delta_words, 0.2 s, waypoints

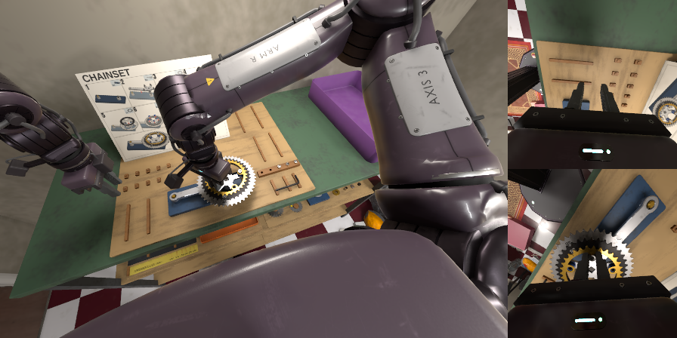R -114 441 245, 1 100 0, -89 0 47, 12. L -387 419 225, 0 100 0, -33 0 94, 30. Base. Camera 1389, 0 83 56, 100 0 0

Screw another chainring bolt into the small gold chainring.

R right 0 cw 28 close 4 L right 0 B500500500
